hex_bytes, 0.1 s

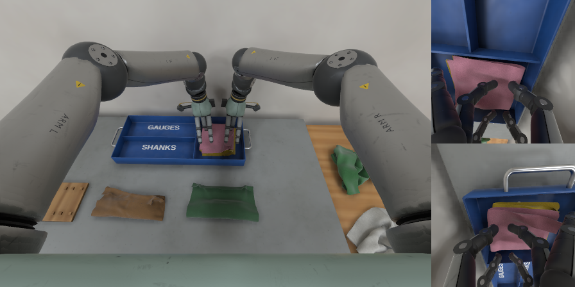R 62 608 536, -15 99 -2, 1 -2 -100, 15, tips 0 -17 145, 23 102 130, 0 16 147, -23 103 129. L -38 610 537, 15 99 -2, 0 2 100, 17, tips 0 18 145, 23 -100 131, 0 -17 147, -23 -103 129. Base. Head 0 54. Camera 671, 0 82 58, 100 0 0

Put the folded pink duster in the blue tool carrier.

7F98007DA800800800D858008008008007F780E8008008008008008007F87FF7DB800800800D508008008008007F37F18007F2802800800800800800800800800
